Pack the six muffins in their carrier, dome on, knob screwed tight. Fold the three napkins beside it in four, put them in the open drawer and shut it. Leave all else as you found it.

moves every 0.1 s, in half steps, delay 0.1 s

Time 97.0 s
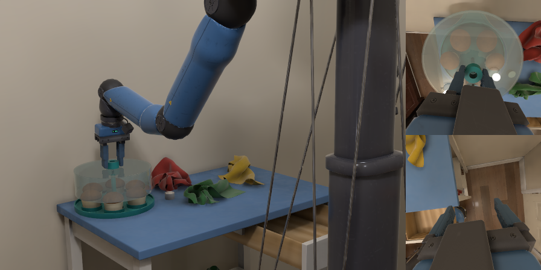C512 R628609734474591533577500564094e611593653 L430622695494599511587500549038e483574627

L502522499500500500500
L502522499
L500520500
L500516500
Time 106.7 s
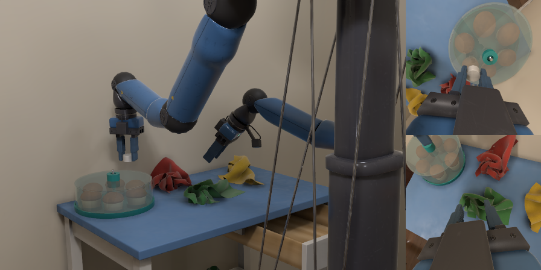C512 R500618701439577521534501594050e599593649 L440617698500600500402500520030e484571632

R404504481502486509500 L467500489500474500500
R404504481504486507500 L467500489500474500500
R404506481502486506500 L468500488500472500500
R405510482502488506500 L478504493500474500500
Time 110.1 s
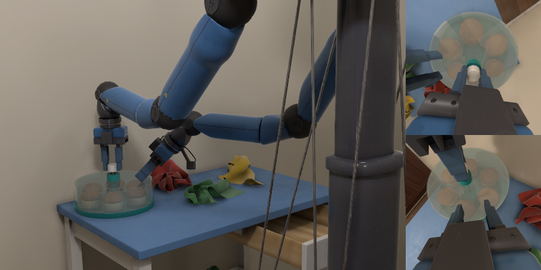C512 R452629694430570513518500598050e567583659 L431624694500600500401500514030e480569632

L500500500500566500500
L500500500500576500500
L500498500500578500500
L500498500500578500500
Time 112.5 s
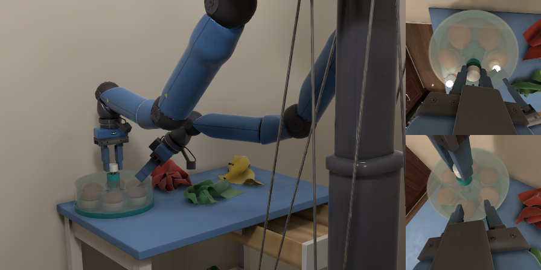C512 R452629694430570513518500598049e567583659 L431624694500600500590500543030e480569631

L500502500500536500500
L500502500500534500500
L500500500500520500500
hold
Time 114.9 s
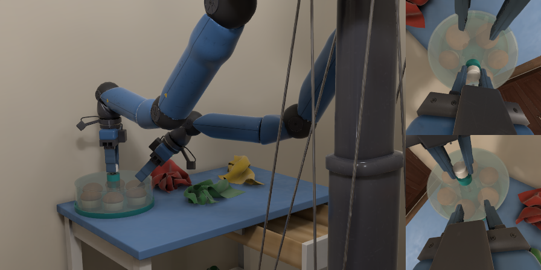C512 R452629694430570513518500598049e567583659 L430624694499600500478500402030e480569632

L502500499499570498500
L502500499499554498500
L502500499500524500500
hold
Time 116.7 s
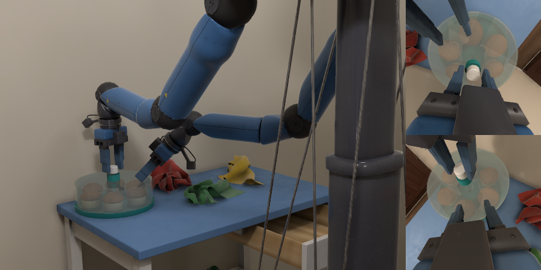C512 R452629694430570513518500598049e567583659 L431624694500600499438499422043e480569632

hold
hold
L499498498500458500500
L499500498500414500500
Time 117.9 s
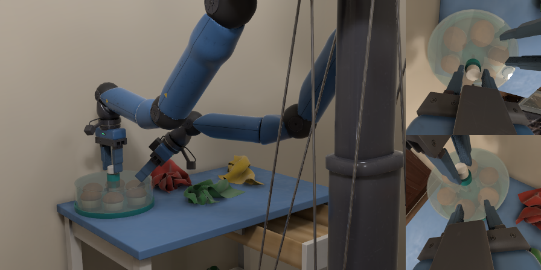C512 R452629694430570513518500598049e567583659 L430624694500600500584500445043e480569632

L500500500500400500500
L500500500500400500500
L500500500500400500500
L500500500500400500500
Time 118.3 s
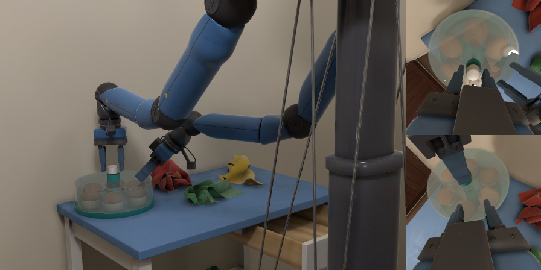C512 R452629694430570513518500598049e567583659 L430624694500600500598500519043e480569632

L498500501500400500500
L498500501500400500500
L500500500500400500500
L500500500500400500500
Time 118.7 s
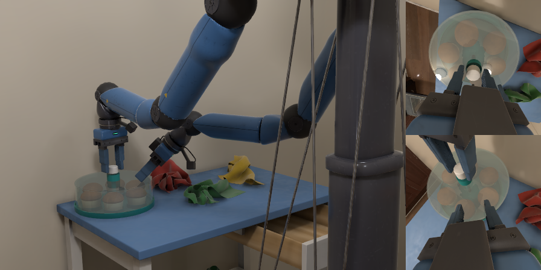C512 R452629694430570513518500598049e567583659 L430624694500600500557500582043e480569632

L500500500500400500500
L500500500500402500500
L500500500500402500500
L500500500500400500500
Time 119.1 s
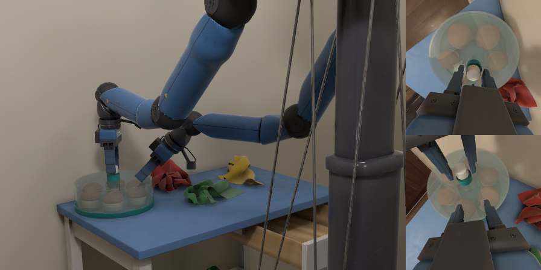C512 R452629694430570513518500598049e567583659 L430624694500600500485500599043e480569632

L500500500500400500500
L500500500500400500500
L498500501501400502500
L498500501501400502500
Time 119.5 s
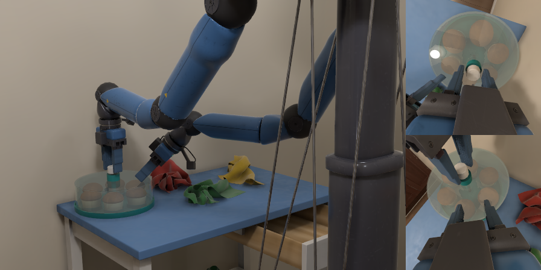C512 R452629694430570513518500598049e567583659 L430624694500600500420500560043e480569632

L500500500500400500500
L500500500500400500500
L500500500500400500500
L500500500500406500500
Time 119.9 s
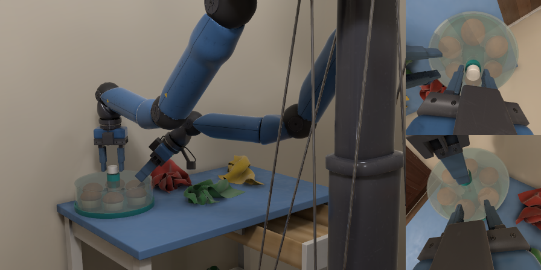C512 R452629694430570513518500598049e567583659 L430624694500600500401500488043e480569632

L500500500500442500500
hold
L500500500500498500500
hold
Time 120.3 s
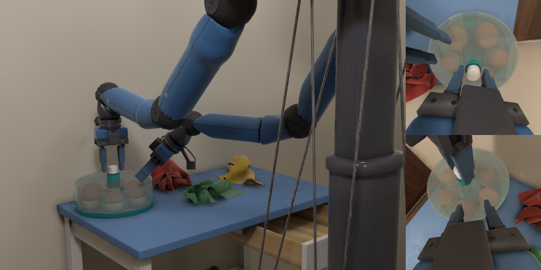C512 R452629694430570513518500598049e567583659 L431624694500600499407500463043e480569632

hold
L499502498
L499506498
hold
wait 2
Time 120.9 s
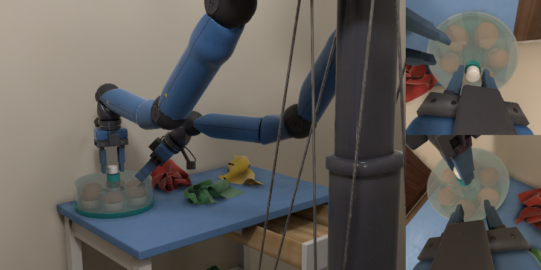C512 R452629694430570513518500598049e567583659 L430625694500600499407500463043e480569632

L498500501500500500460
L498500501500500500460
L500498500500500500460
hold
L500500500500500500463
hold
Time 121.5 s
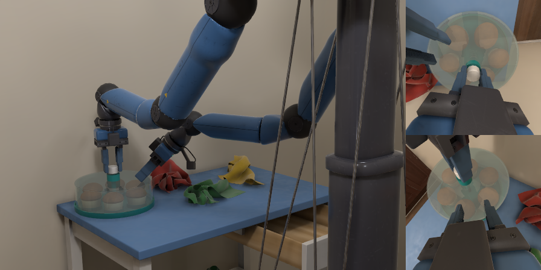C512 R452629694430570513518500598049e567583659 L430625694500600499407500463030e480569632

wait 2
L500502500500516500500
L500502500500530500500
L500502500500536500500
L500504500500536500500
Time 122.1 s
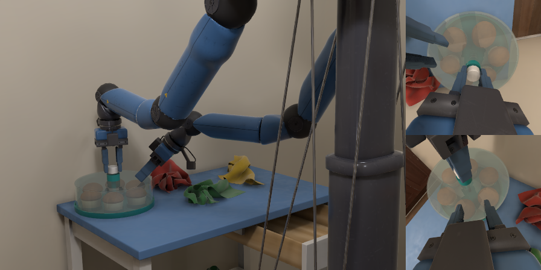C512 R452629694430570513518500598049e567583659 L430625694500600500403500477030e480569632

L500504500500536500500
L500504500500534500500
L500504500500522500500
hold
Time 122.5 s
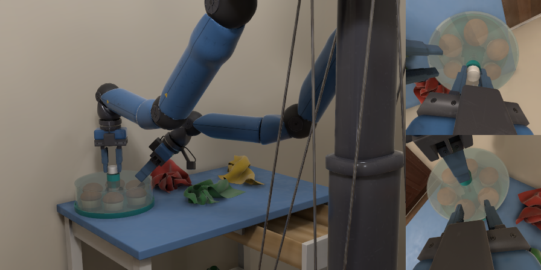C512 R452629694430570513518500598049e567583659 L430625694499600500400499503030e480569632

hold
L500504500500530500500
L500504500500560500500
L500504500500570500500
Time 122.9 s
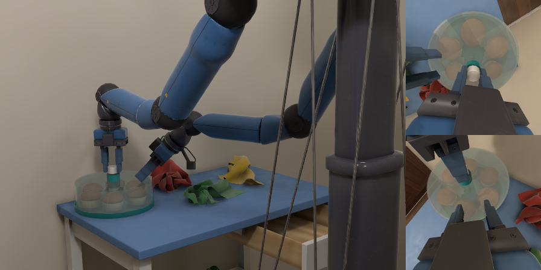C512 R452629694430570513518500598049e567583659 L430625694499600500402499520030e480569632

L500504500500570500500
L500504500499570498500
L500504500499572498500
L500504500500572500500
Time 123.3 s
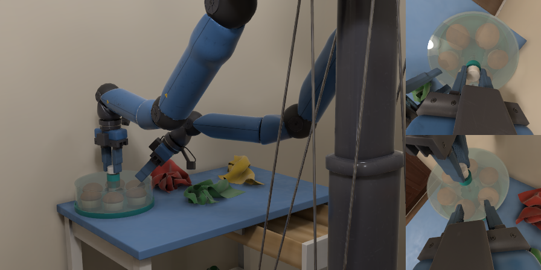C512 R452629694430570513518500598049e567583659 L430625694499600500426499568030e480569632

L500504500500572500500
L500504500499570498500
L500504500499570498500
L500504500500572500500
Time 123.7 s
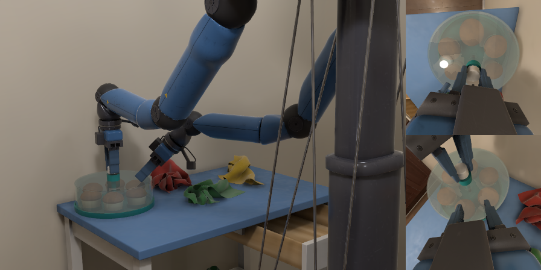C512 R452629694430570513518500598049e567583659 L430625694500600500472500596030e480569632

L500504500500572500500
L500504500499572498500
L500504500500570500500
L500504500500570500500
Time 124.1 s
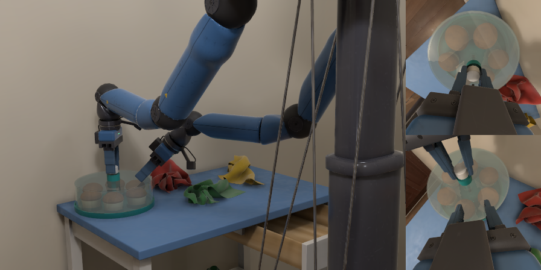C512 R452629694430570513518500598049e567583659 L430625694500600501526499597030e480569632

L500504500500572500500
L500504500500572500500
L500504500498566501500
L500504500500540500500
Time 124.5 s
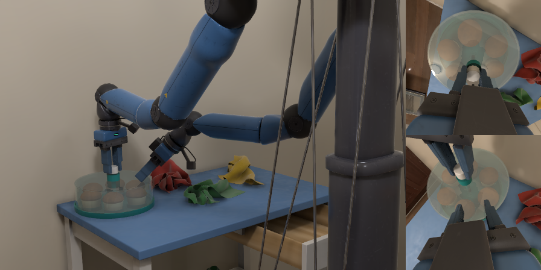C512 R452629694430570513518500598050e567583659 L430625694500600501572500570030e480569632

L500504500500514500500
hold
hold
L500504500500532500500
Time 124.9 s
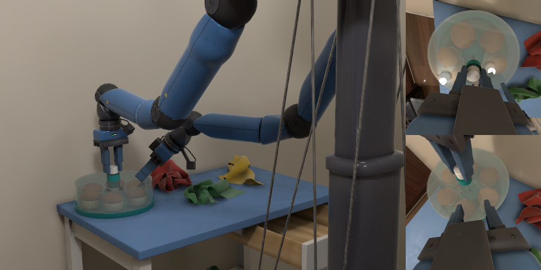C512 R452629694430570513518500598050e567583659 L430625694500600501580500560030e480569632

L500504500500564500500
L500504500500574500500
L500504500498576501500
L500504500498576501500
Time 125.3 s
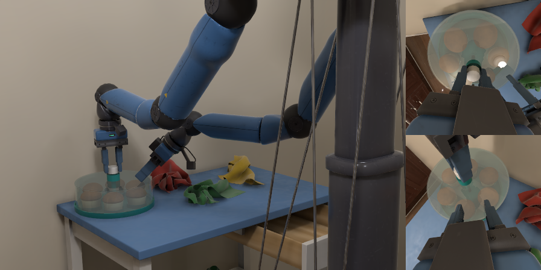C512 R452629694430570513518500598050e567583659 L430625694500600501598500519030e480569632

L499504498500574500500
L499504498500574500500
L499504498498576501500
L499504498498576501500
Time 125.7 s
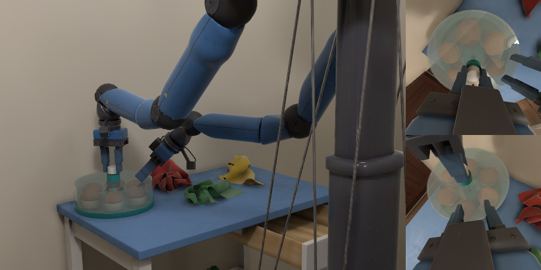C512 R452629694430570513518500598050e567583659 L430625694500600500593500463030e480569632

L499504498500576500500
L499504498500576500500
L499504498498574501500
L499504498500574500500
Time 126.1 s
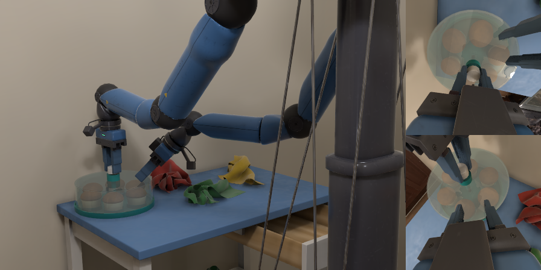C512 R452629694430570513518500598050e567583659 L431625694500600500557500418030e480569632

L499504498500576500500
L499504498500576500500
L499504498500574500500
L499504498500574500500
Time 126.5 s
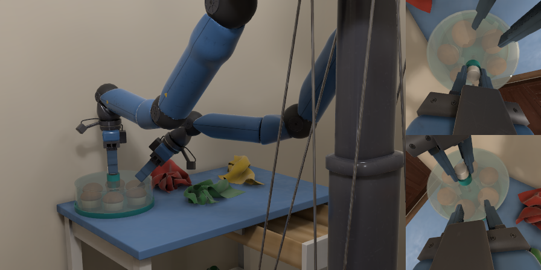C512 R452629694430570513518500598050e567583659 L431625694500600500503500400030e480569632

L500504500500576500500
L500502500500576500500
L500502500500570500500
L500502500500544500500
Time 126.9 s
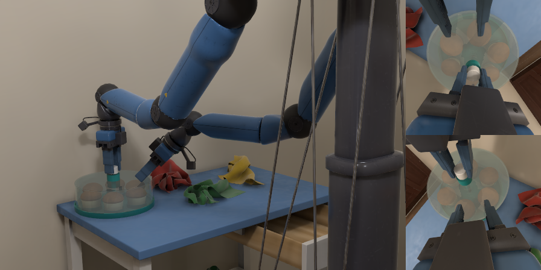C512 R452629694430570513518500598049e567583659 L431625694500600500449500414030e480569632

hold
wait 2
L498502501500500500513
hold
hold
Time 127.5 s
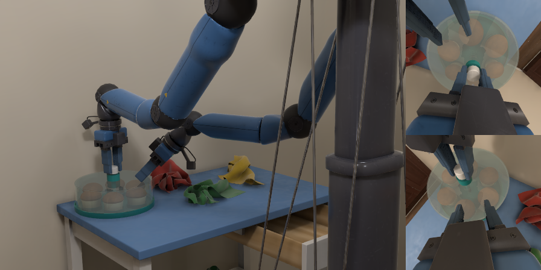C512 R452629694430570513518500598049e567583659 L431625694500600499438500421030e480569632

hold
hold
L500500500
hold
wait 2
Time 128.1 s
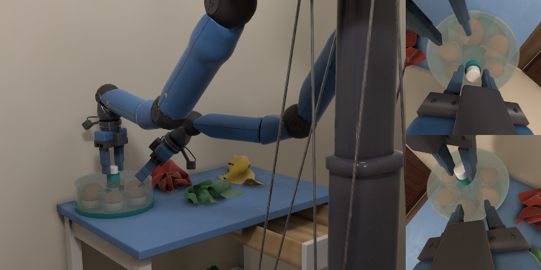C512 R452629694430570513518500598050e567583659 L431626694500600500438500421043e480569632

L500500500500456500500
L500500500500414500500
L500500500500402500500
L499500498500402500500
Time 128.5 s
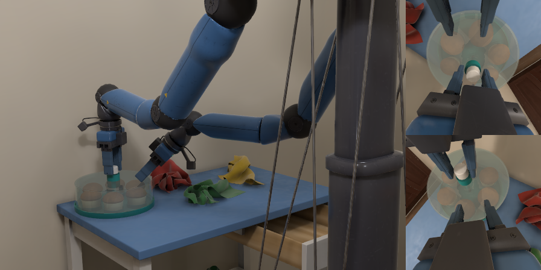C512 R452629694430570513518500598050e567583659 L431626694500600500485500401043e480569632

L497500500500400500500
L500500500500400500500
L501500502500400500500
L500500500500400500500
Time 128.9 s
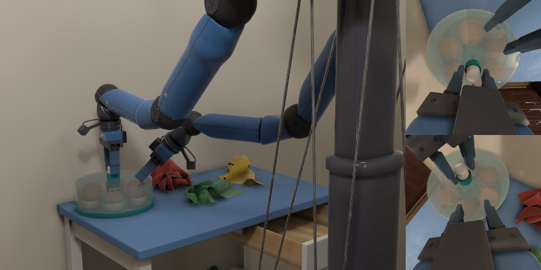C512 R452629694430570513518500598050e567583659 L431626694500600500558500419043e480569632

L498500501500400500500
L500500500500400500500
L500500500500400500500
L500500500500400500500
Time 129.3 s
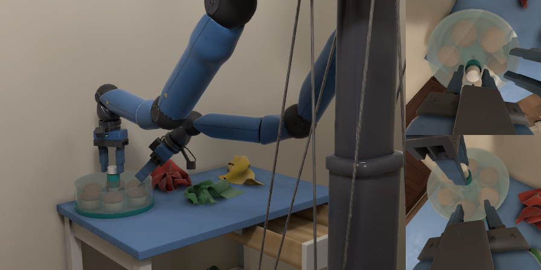C512 R452629694430570513518500598050e567583659 L430626694500600500598500482043e480569632

L500500500500400500500
L500500500500400500500
L500500500500400500500
L500500500500400500500
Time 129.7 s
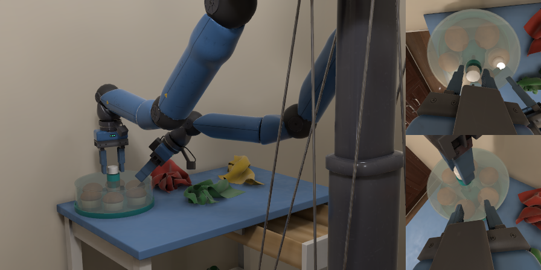C512 R452629694430570513518500598050e567583659 L430626694500600500583500555043e480569632

L500500500500402500500
L500500500500400500500
L498500501500400500500
L498500501500400500500
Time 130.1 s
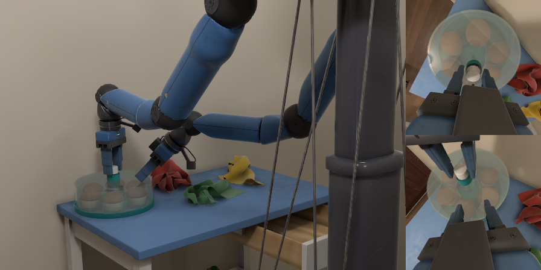C512 R452629694430570513518500598050e567583659 L431626694500600500531500595043e480569632

L500500500500400500500
L500500500500400500500
L500500500501400502500
L500500500501400502500
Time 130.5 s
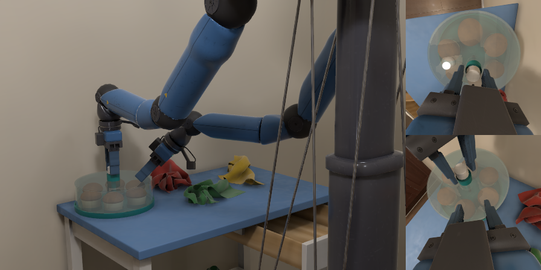C512 R452629694430570513518500598050e567583659 L430626694500600500456500590043e480569632

L500500500502400499500
L499500498502400499500
L499500498500402500500
L500502500500400500500
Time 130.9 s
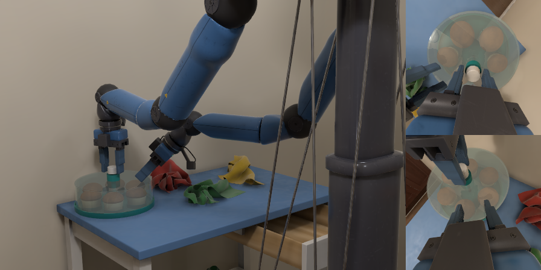C512 R452629694430570513518500598050e567583659 L430626694500600500403500525043e480569631

L501500502500400500500
L500500500500408500500
L498500501500442500500
hold
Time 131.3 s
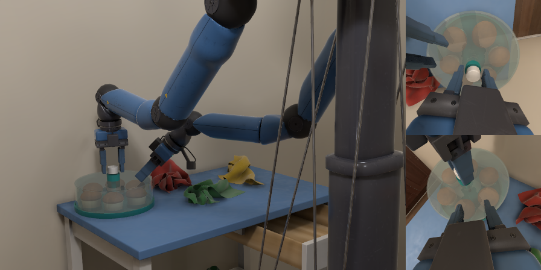C512 R452629694430570513518500598050e567583659 L430626694500600500407500463043e480569632

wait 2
L500500500500500500460
L500500500500500500460
L500500500500500500460
hold
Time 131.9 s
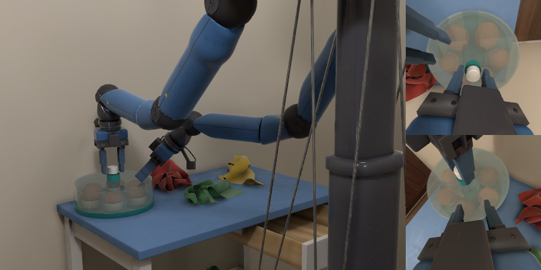C512 R452629694430570513518500598050e567583659 L430626694500600500407500462043e480569632

L500500500500500500467
hold
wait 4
L500500500500530500500
L500500500500562500500
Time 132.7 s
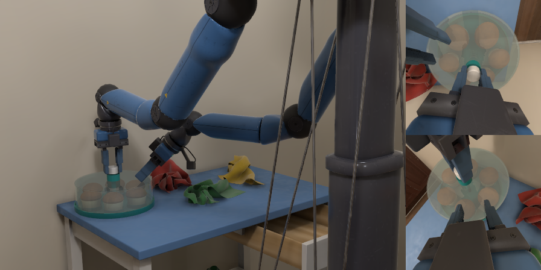C512 R452629694430570513518500598050e567583659 L430626694500600500406500465030e480569632

L500500500500572500500
L500500500500570500500
L500500500500570500500
L500500500500572500500
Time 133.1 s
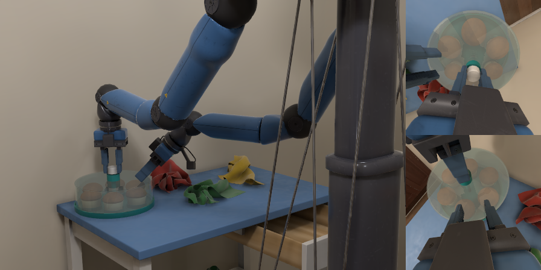C512 R452629694430570513518500598050e567583659 L430626694500600500402500518030e480569632

L500500500500572500500
L500500500500572500500
L500500500500572500500
L500500500500570500500
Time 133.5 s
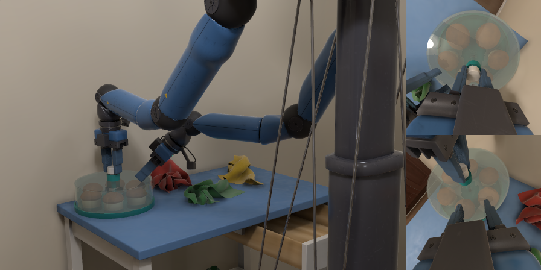C512 R452629694430570513518500598050e567583659 L430626694500600500426500567030e480569632

L500500500500570500500
L500500500500572500500
L500500500500572500500
L500500500500566500500
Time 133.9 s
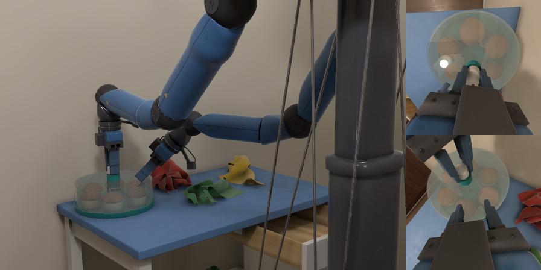C512 R452629694430570513518500598050e567583659 L430626694500600500472500596030e480569632

L500498500500540500500
L500498500500514500500
hold
hold
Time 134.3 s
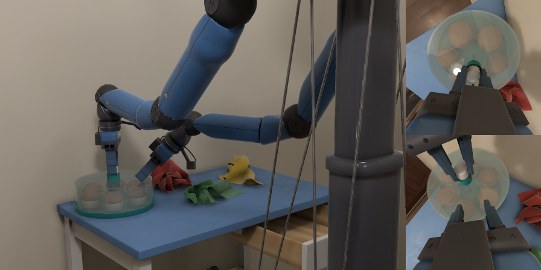C512 R452629694430570513518500598050e567583659 L430626694500600500497500600030e480569632

hold
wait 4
L500496500500530500500
L500496500500560500500
L500496500500570500500
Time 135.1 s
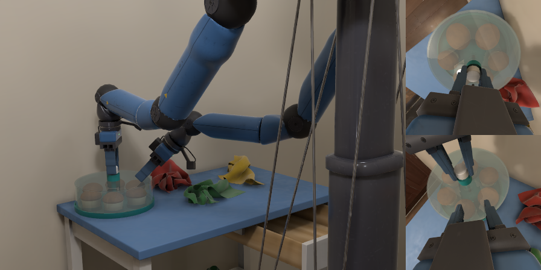C512 R452629694430570513518500598050e567583659 L430626694500600500513500599030e480569632

L500496500500572500500
L500496500500572500500
L500496500500570500500
L500496500500570500500
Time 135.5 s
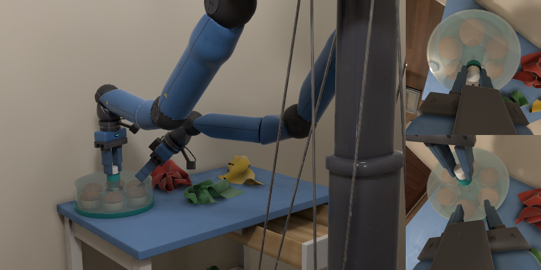C512 R452629694430570513518500598050e567583659 L430626694500600500567500574030e480569632

L500496500500572500500
L500496500500572500500
L500496500500572500500
L500496500500572500500
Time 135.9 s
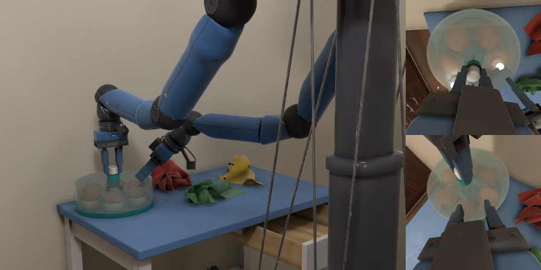C512 R452629694430570513518500598050e567583659 L430626694500600500596500527030e480569632

L500496500500570500500
L500496500500570500500
L500496500500566500500
L500496500500542500500
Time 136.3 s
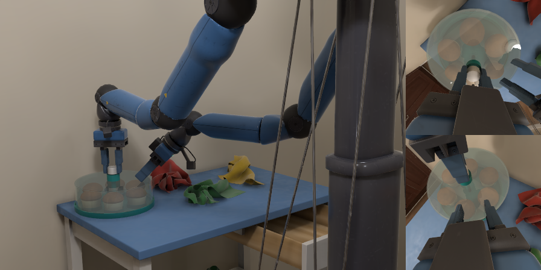C512 R452629694430570513518500598050e567583659 L430626694500600500597500475030e480569632

hold
hold
L500496500500500500500
L500496500500504500500
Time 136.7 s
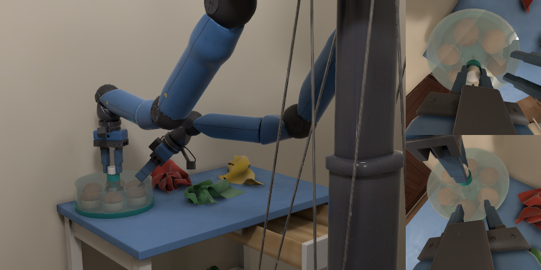C512 R452629694430570513518500598050e567583659 L430626694500600500595500469030e480569632

L500496500500524500500
L500496500500544500500
L500496500500554500500
L500496500500556500500
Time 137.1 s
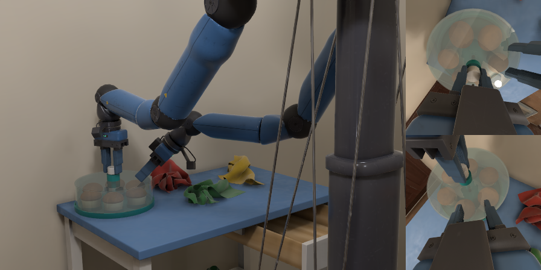C512 R452629694430570513518500598050e567583659 L430626694500600500583500444030e480569632

L500496500500556500500
L500496500500552500500
L500496500500530500500
L500496500500510500500
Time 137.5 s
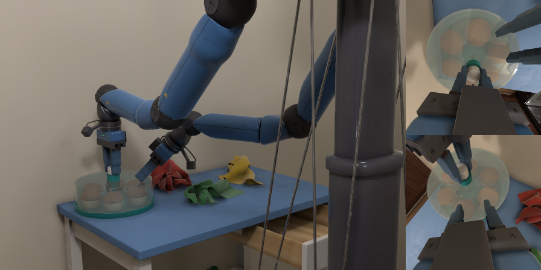C512 R452629694430570513518500598050e567583659 L430626694500600500558500419030e480569632

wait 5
L500494500
hold
hold
L500494500500522500500
L500494500500546500500
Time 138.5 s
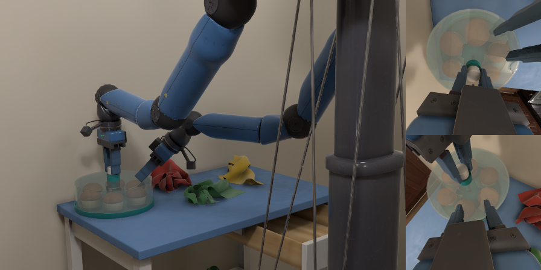C512 R452629694430570513518500598050e567583659 L430626694500600500556500417030e480569632

L500494500500556500500
L500494500500556500500
L500494500500556500500
L500494500500550500500
